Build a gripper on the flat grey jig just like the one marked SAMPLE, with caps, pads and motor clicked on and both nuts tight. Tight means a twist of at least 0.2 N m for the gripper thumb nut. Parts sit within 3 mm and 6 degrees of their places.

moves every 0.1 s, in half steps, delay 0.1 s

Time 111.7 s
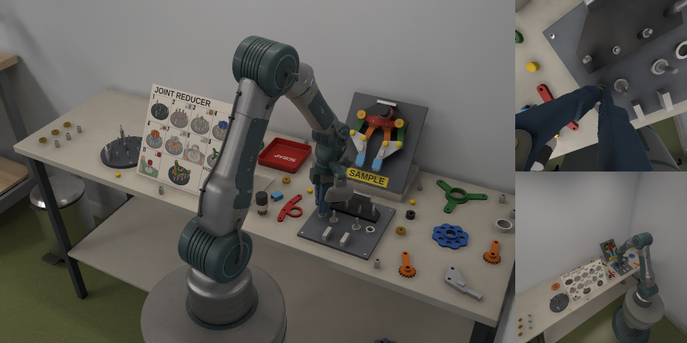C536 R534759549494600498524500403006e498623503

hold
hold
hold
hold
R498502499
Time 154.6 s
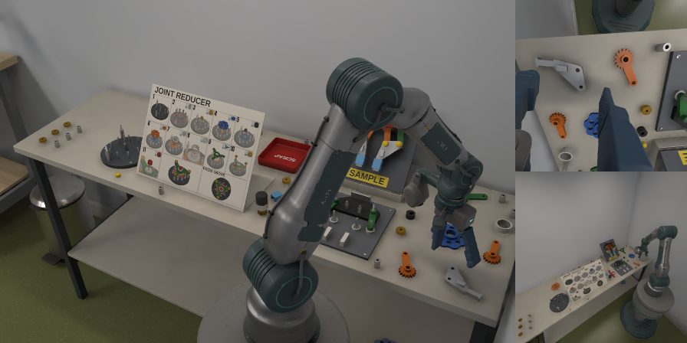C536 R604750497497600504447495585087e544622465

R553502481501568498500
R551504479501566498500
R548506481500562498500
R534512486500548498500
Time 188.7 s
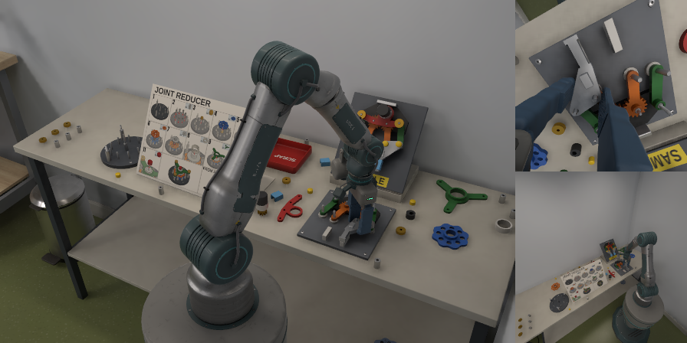C536 R555760537497600505469494595042e507624496

hold
R498498499
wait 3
R498498499500500500510
R498500499500500500505
hold
hold
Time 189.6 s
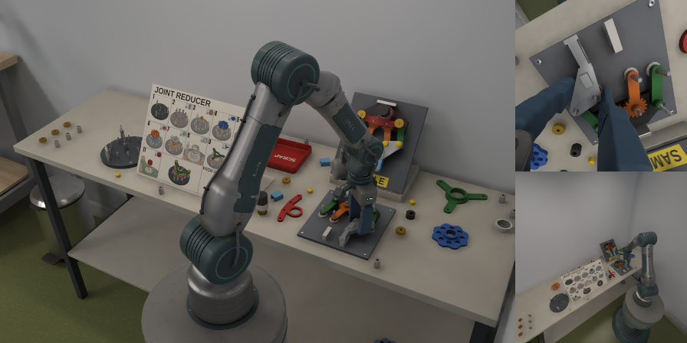C536 R555760537497600505469494595042e507624496

hold
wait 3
R498482499
R497464501
R494448504
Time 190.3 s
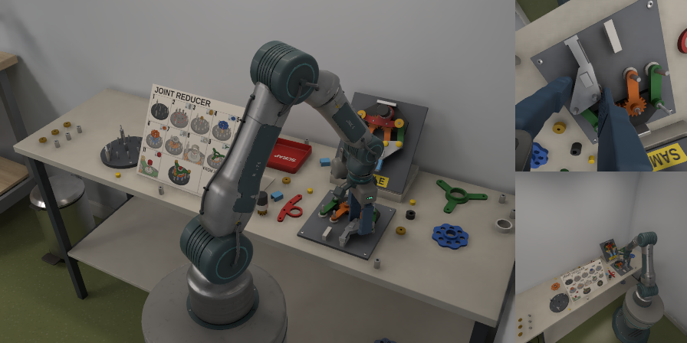C536 R555757537497600505469494595047e506622495

R492446512502496501505
R482454534500484500500
R471468560500472500500
R455484590500460500500
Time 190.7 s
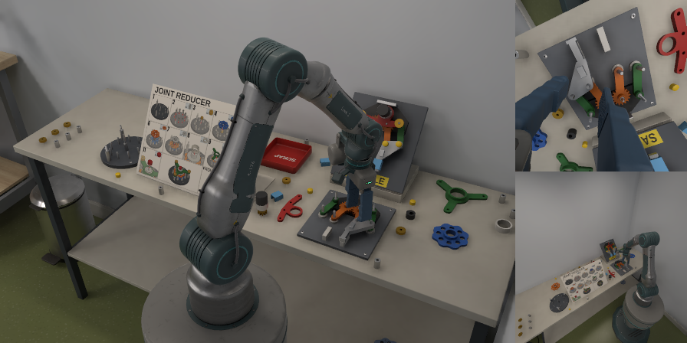C536 R553749542497600505463494593052e501620493

R446492607500452500500
R436496618500448500500
R430498619502448501500
R426498620502452501500
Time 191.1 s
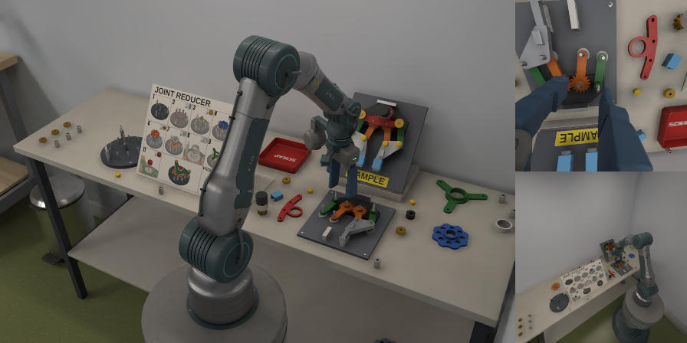C536 R542747564496600503434495575052e498622503

R424498618503456500500
R421498616503458500500
R419500612503460500500
R417500612501462502500
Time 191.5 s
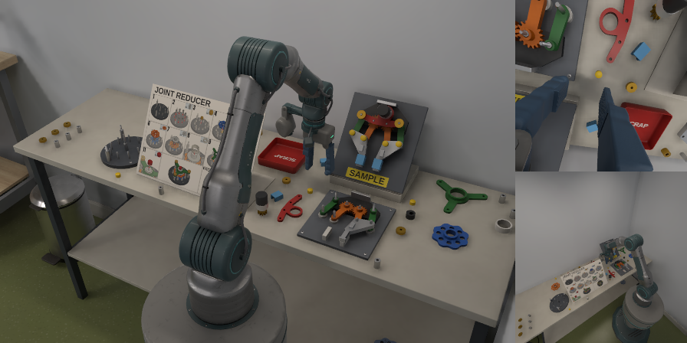C536 R526748588495600502414495551052e494627516

R414498610501466502500
R412498610503468503500
R410498607503470503500
R410498605503472501500
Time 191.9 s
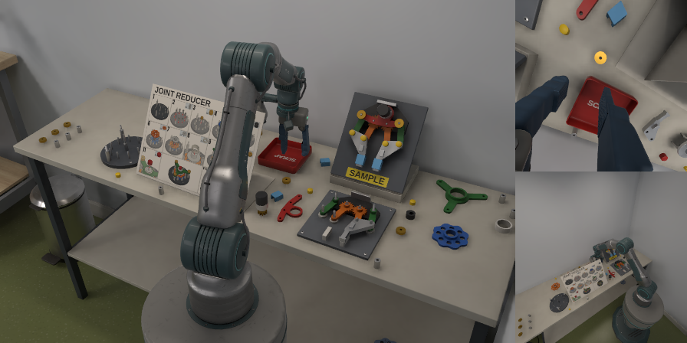C536 R509748611494600501404494528052e488635529

R409498602502474501500
R404498600502478502500
R402500595502482502500
R398500589502488500500
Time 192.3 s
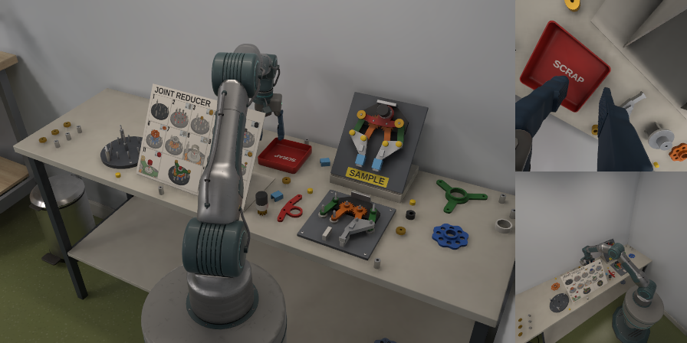C536 R489748632494600499401494511052e481647543

R399502580
R409510565502498502500
R427520549
R458526531
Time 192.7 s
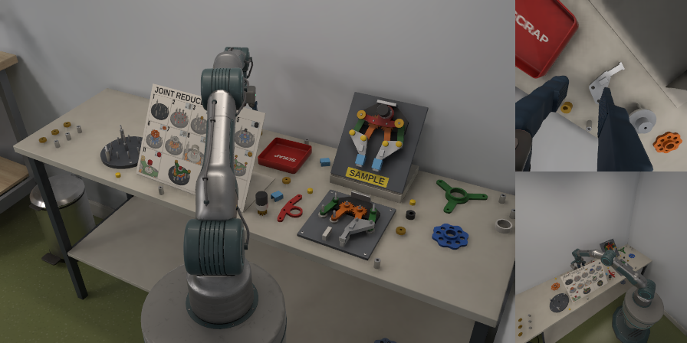C536 R470750648494600499400494507052e471662554

R481526513
R496516502
hold
hold
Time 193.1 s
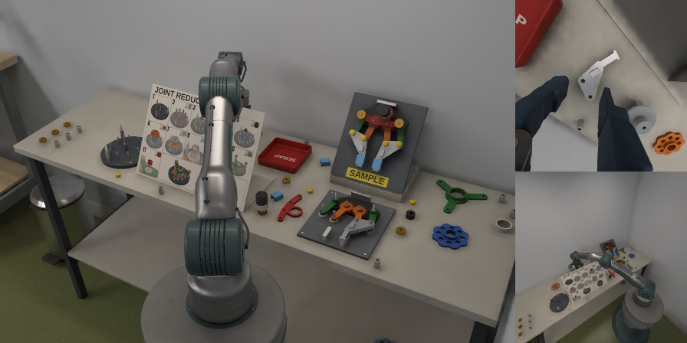C536 R466754651493600500400493507052e468669558

hold
R500498496
R500500496
R502508494
R503518490
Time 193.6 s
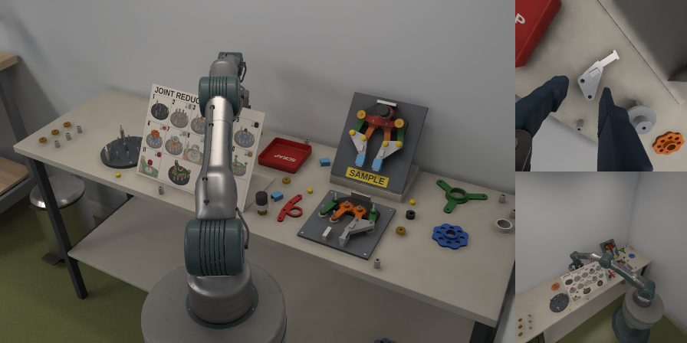C536 R466755651493600500400493507052e468669558

R503530492502500500500
R502538496
R500540498
R500536498
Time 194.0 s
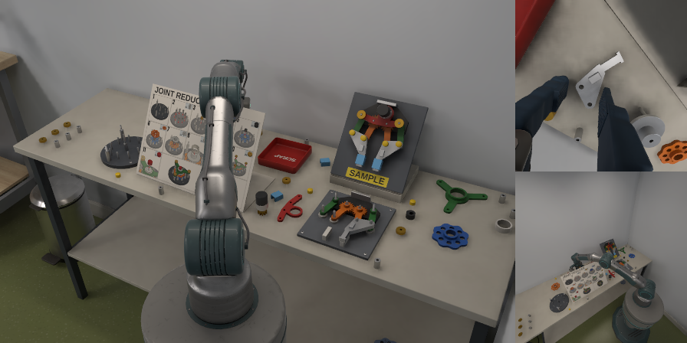C536 R466762650493600500400493507052e469669558

R502524496
R504514496
R504504496
hold
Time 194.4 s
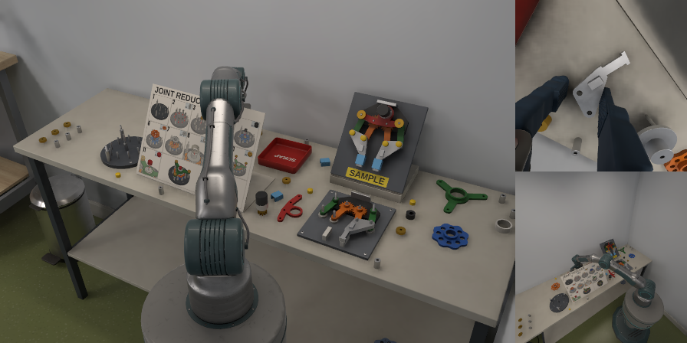C536 R466767650493600500400493507052e469672560

hold
hold
R500496498500500500482
hold
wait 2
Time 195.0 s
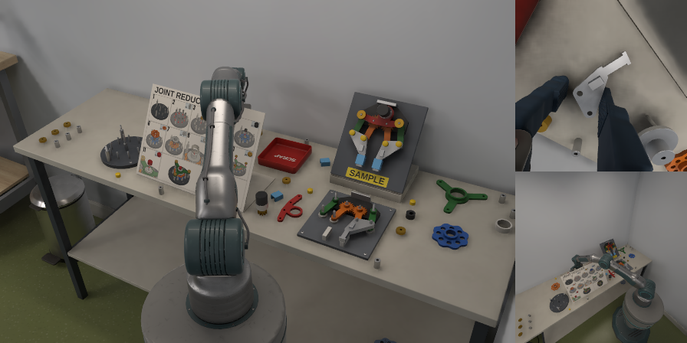C536 R466767650493600500400493507049e469672560

hold
hold
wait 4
R502496494
hold
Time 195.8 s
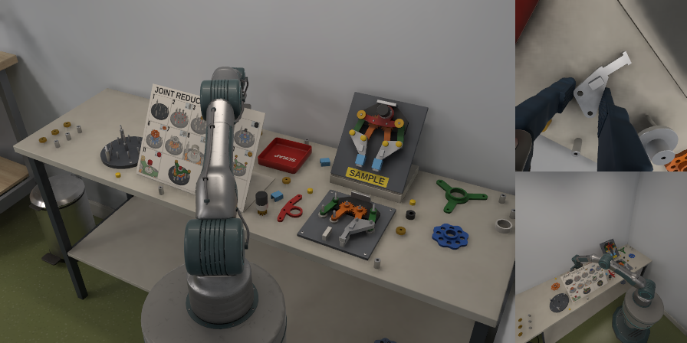C536 R466767650493600500400493507042e469672560

hold
hold
R500478498
R502456496
R508426497
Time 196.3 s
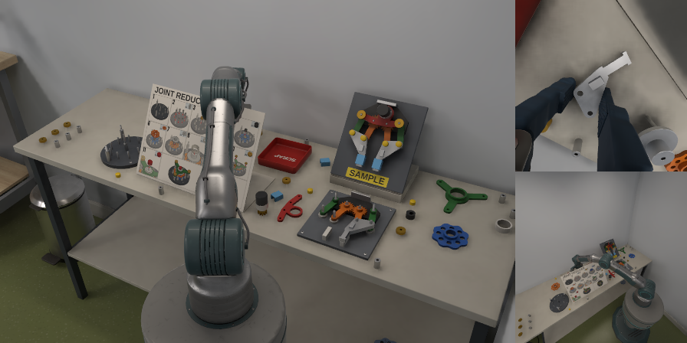C536 R467766650493600500400493507042e469671559

R520412497500498500500
R542412497
R566430496500496500500
R596456493500494500500
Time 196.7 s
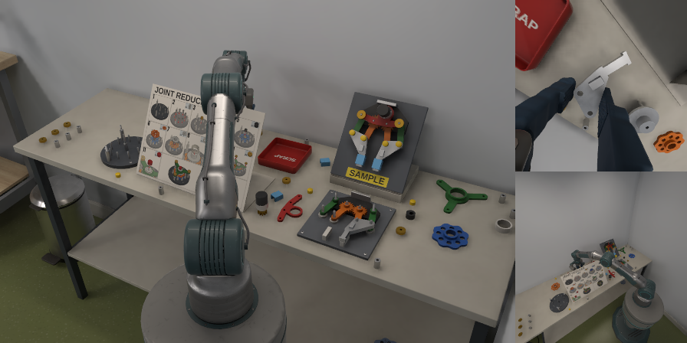C536 R471751650493600501400493506042e471665557

R619480484500492500500
R627494460500492500500
R621496436500492498500
R608494412500492498500
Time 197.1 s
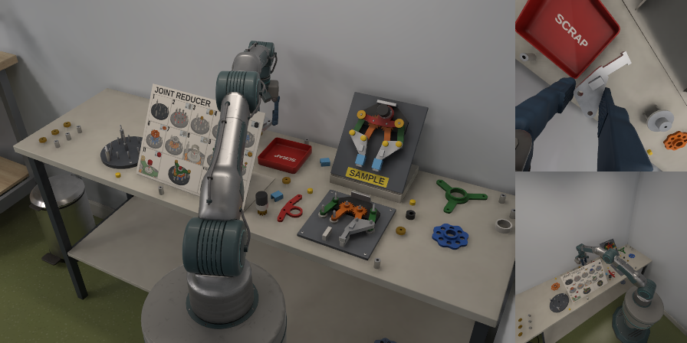C536 R493746647492600500400492501042e482663554

R597494397500492498500
R587494386500492500500
R577496379498492500500
R569496376498492500500
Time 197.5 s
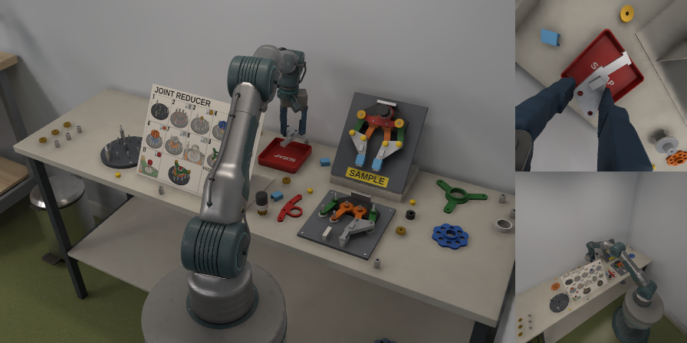C536 R516745625492600501400493494042e493644538

R563496372498492498500
R555496368498492498500
R548496364498492500500
R538496361498494500500
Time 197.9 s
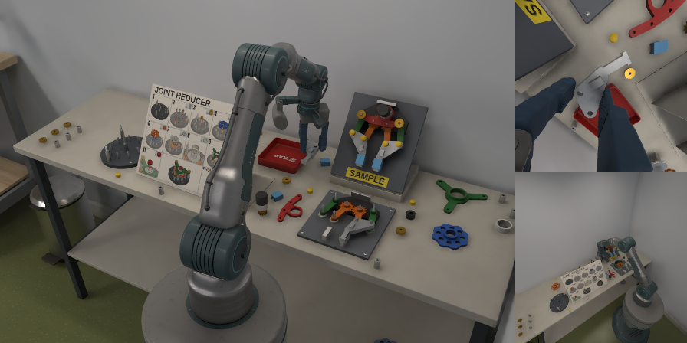C536 R527745602493600501401493489042e495635526

R528496360498494500500
R516496359498494500500
R507496357498494500500
R502500361498496500500
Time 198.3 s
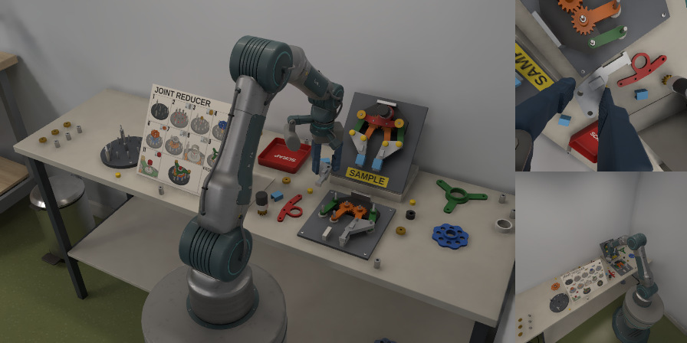C536 R533745570492600501402493484042e495622505

R500506368498496500500
R499516390
R499524416496498499500
R499528451496498499500
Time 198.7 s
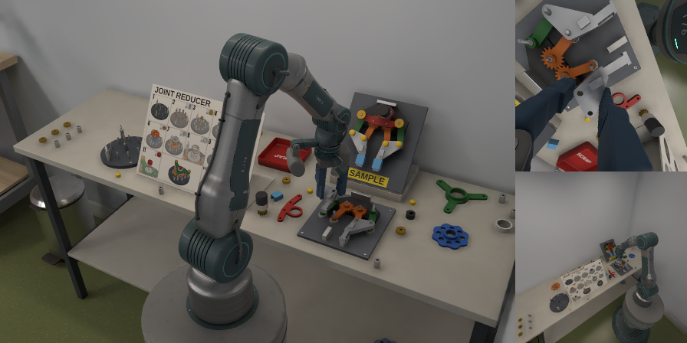C536 R533748545492600501402493482042e492617493

R500528480
R499516494
hold
R498498498
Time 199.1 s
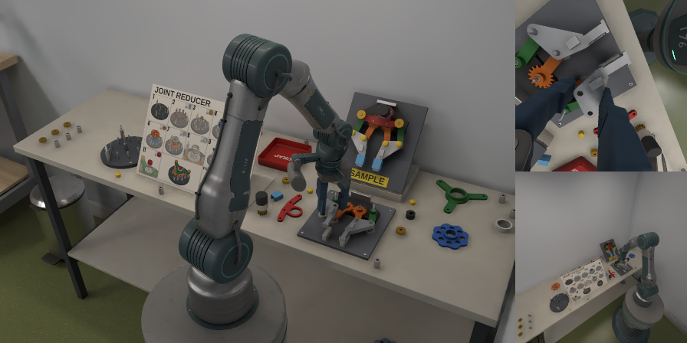C536 R534753541493600500402493481042e494618494

R498498500
hold
hold
R498498500
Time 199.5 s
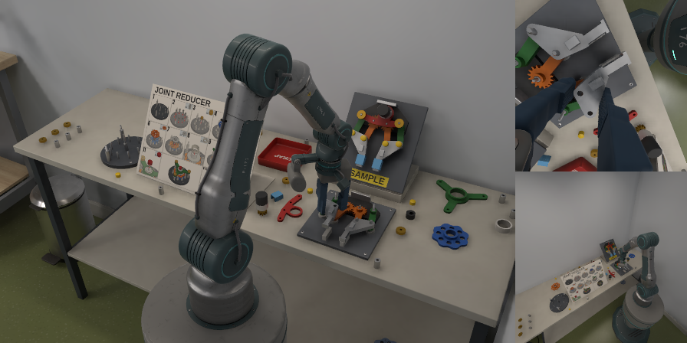C536 R534753541493600500402493481042e494618495

R498498502
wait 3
R498500498
R498504498
R498508500498500500500
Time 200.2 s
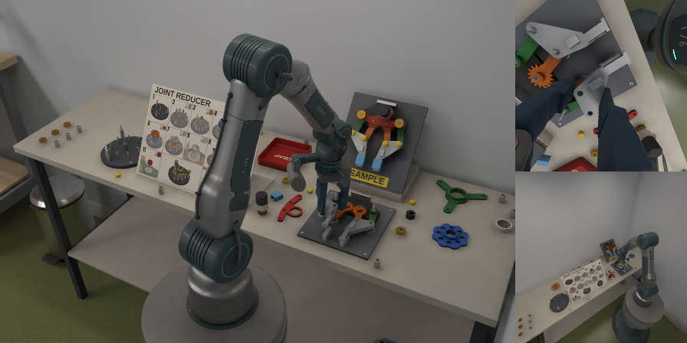C536 R533753541493600500402493481042e494618495

R498508500
R498506500
R498506498
R498508498
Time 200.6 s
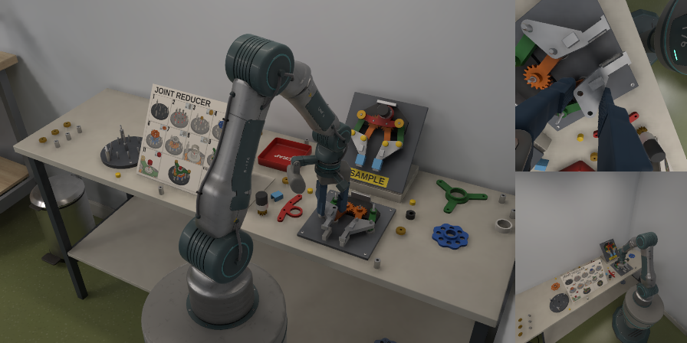C536 R533755541493600499402493481042e495619496

R498508500
R498508500
R498508498
R498508498
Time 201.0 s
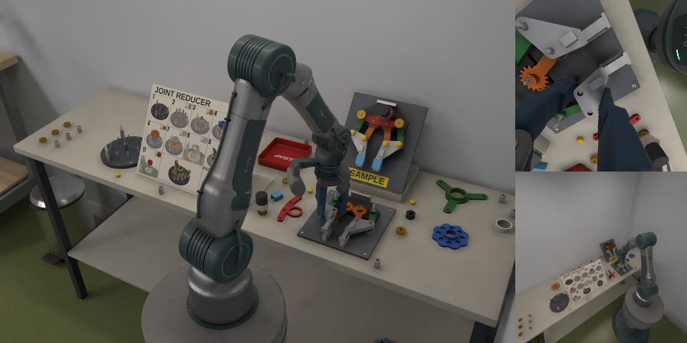C536 R533757541493600499402493481042e496620497

R500508500
R500508500
R498508500
R498504498
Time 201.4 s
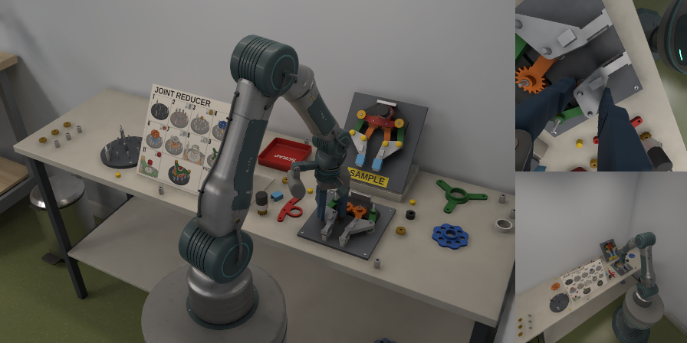C536 R533759541493600499402493481042e498621499

hold
hold
hold
R498498500
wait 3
R498498498500500500510
R500498498500500500505
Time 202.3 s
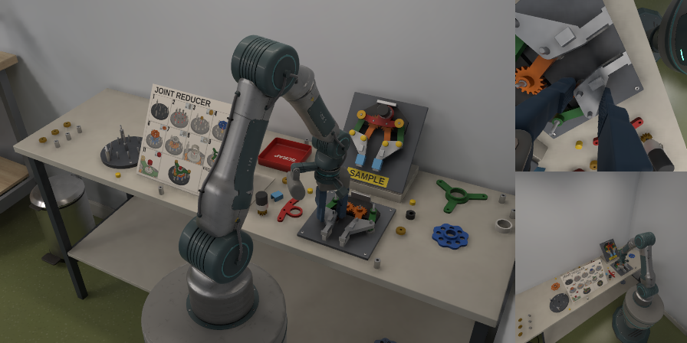C536 R533760541493600499402493481042e498621499

hold
hold
hold
hold
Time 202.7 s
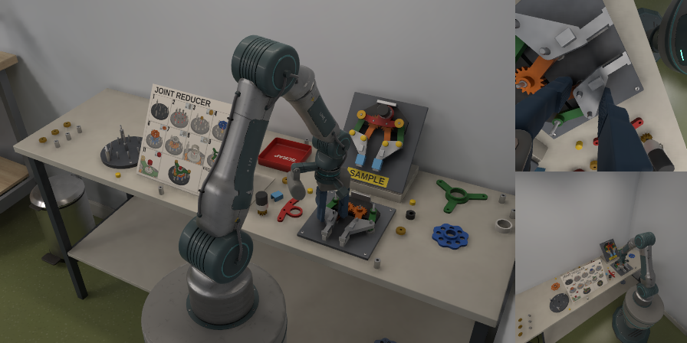C536 R533760541493600499402493481047e498621499

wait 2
R496480499
R496464499
R494452499500494500500
R496454499500488500523
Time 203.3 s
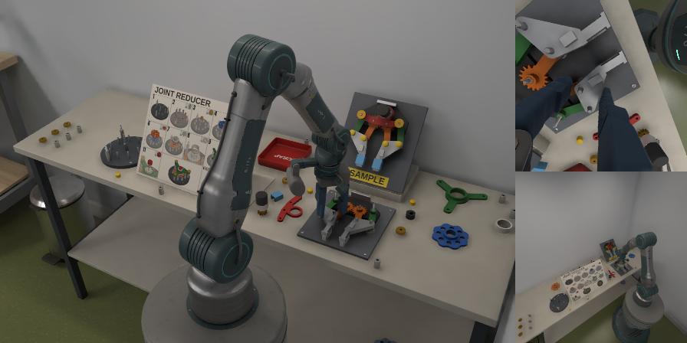C536 R533756541493600499402493481047e496620497

R493464503500470500500
R490478506500454502500
R486490510499442502500
R485496511497436501500
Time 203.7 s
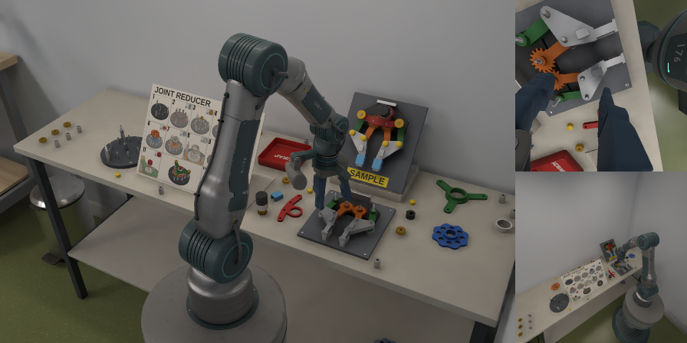C536 R532750542493600497410492458070e492617494

R484498509498434499500
R486498509499434502500
R486498509499434501500
R487498509498434501500
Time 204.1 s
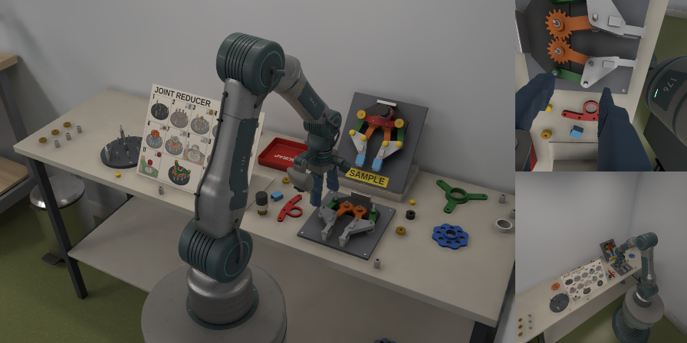C536 R529750545495600493444491418070e491618497

R485498510500434500500
R487498509500434500500
R487498511497434499500
R488498511498436499500
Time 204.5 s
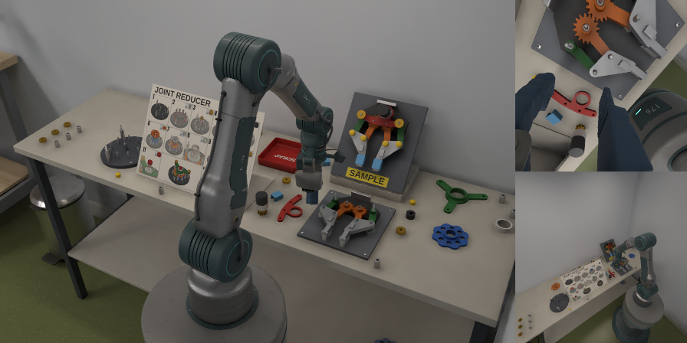C536 R526750547498600491483490402070e489618498

R487498511498436500500
R486498510500436500500
R487496510500434500500
R487496509498434500500
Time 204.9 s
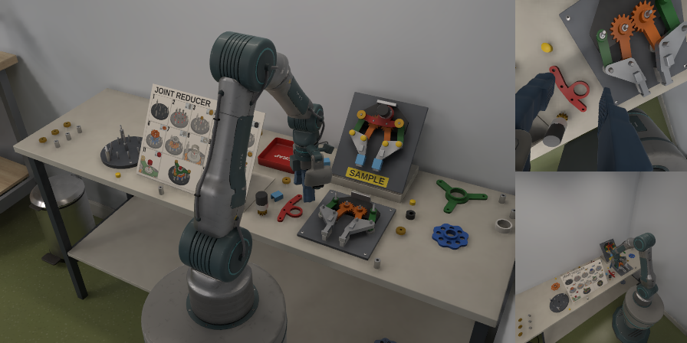C536 R524750550503599490529489405070e487618499

R488498510498434499500
R486500510499436497500
R486504510499440497500
R489510509498446499500
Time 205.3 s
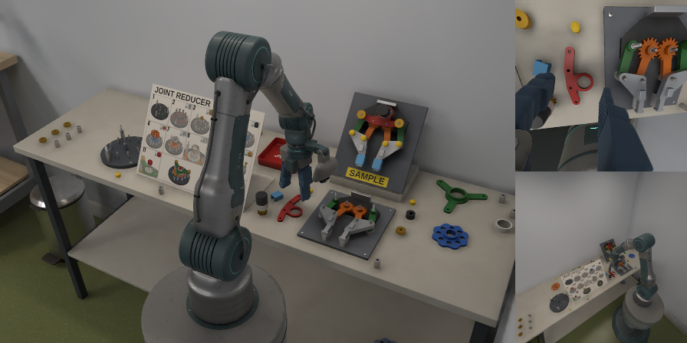C536 R521750552509599491572487432070e484617499

R493518507500462500500
R497520502500478500500
R497514499
hold
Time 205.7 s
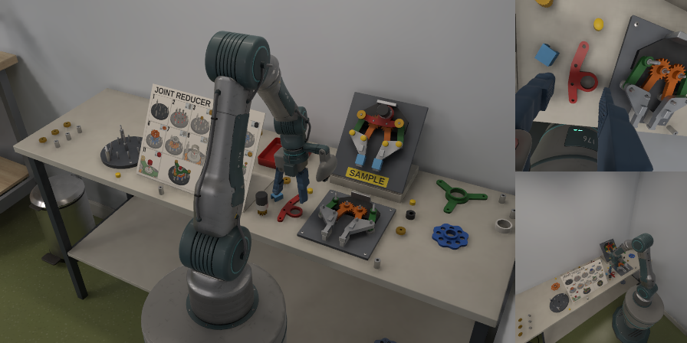C536 R520754553511599493584487447070e485618501

hold
hold
hold
R501498497
R502498496
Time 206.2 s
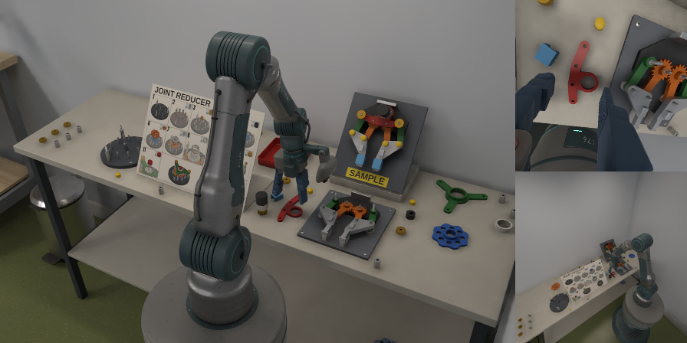C536 R520754553511599493584487447070e485618502

hold
hold
hold
R499512498
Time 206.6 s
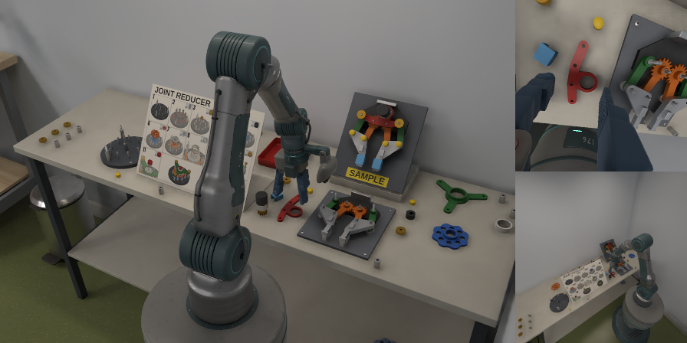C536 R520754553511599493584487447070e485618502

R499530498
R498546497
R499550498503500501500
R501542497
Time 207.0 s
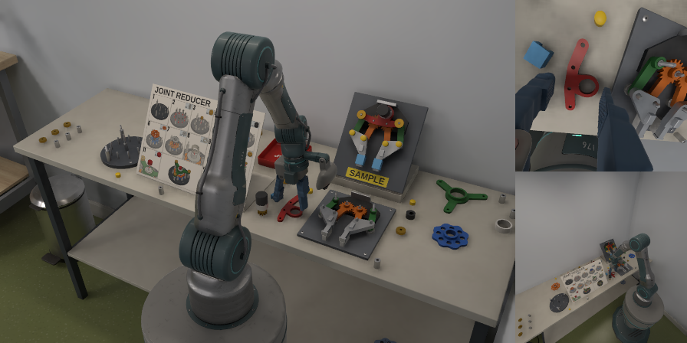C536 R520761553511599493584487447070e487620506

R500528496
R496516498
R496508500
hold
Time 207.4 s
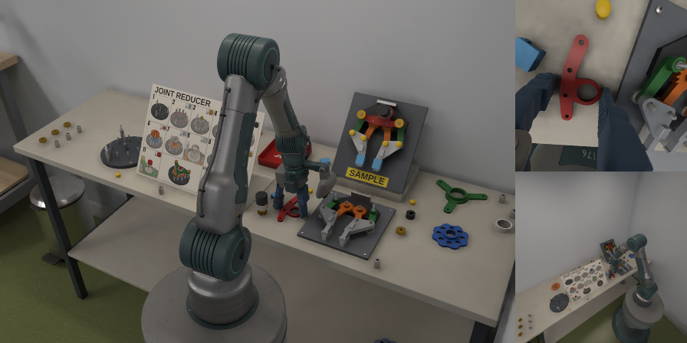C536 R520767553510599494584488447070e489623510

R500500500500500500484
hold
hold
hold
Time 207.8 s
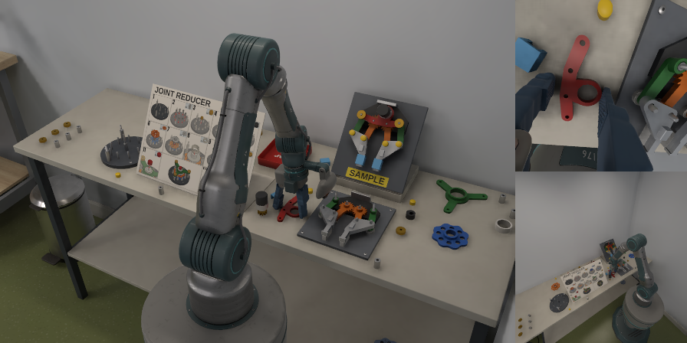C536 R520767553510599494584489447068e490623511

hold
hold
hold
R501500494498500497493
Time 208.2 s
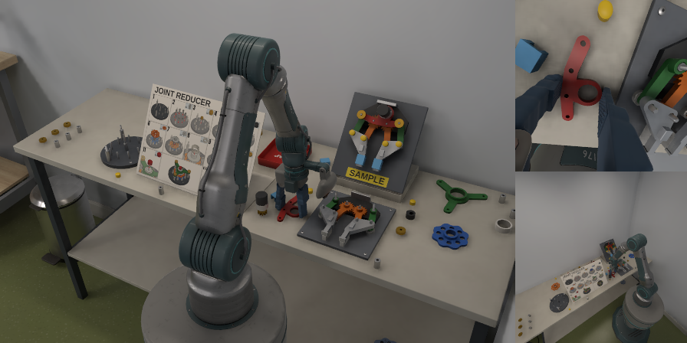C536 R520767554509599494584489447060e490623511

hold
hold
R501502497
R501498497
R501484497
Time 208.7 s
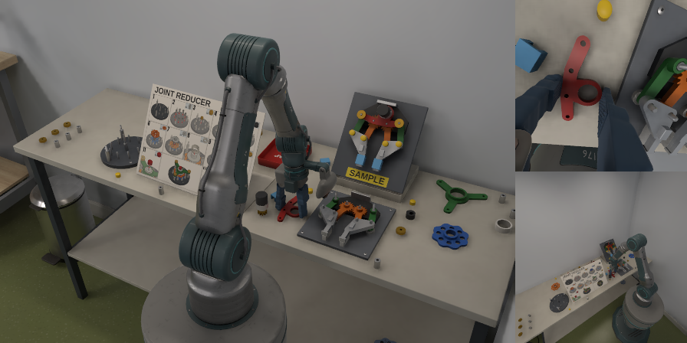C536 R520767553509599494584489447060e490623511

R501464497499502498500
R503438498502512499500
R508424497500526500500
R513428498500544500500
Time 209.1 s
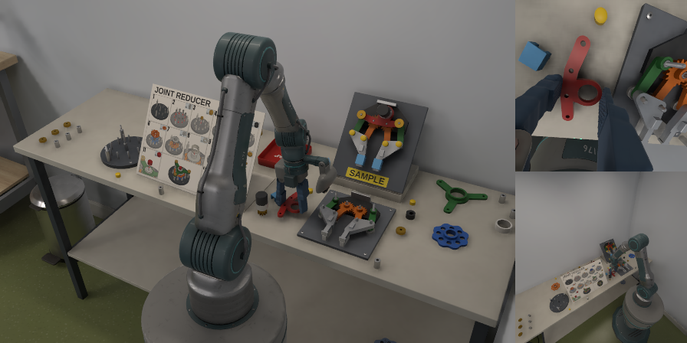C536 R520761553510599494582488444060e487621506

R518446501501558502500
R523464501501566501500
R523478501499568501500
R521488502499568502500
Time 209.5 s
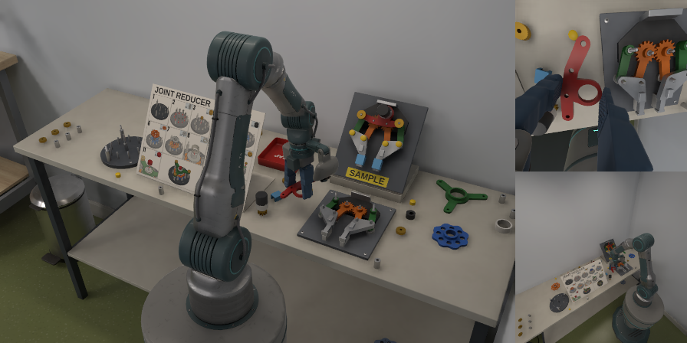C536 R524749554507599491556489418060e486618500

R520494501500568500500
R522496499502566501500
R520498501502566500500
R522498500500566500500
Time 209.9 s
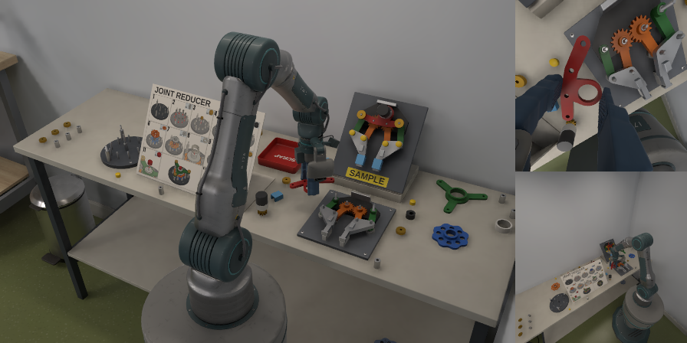C536 R528748554501599488510488401060e490620502

R522498504500568500500
R520498501502568500500
R521498503502568499500
R520496503502566499500
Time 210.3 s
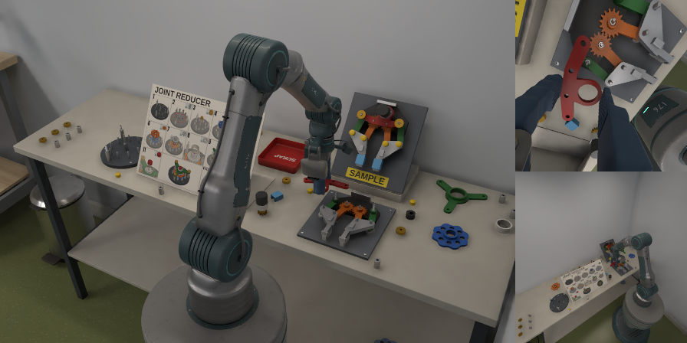C536 R533748555496599489463488408060e494621504

R521496505500566500500
R521498502500568500500
R521498502501568499500
R521498503501568498500
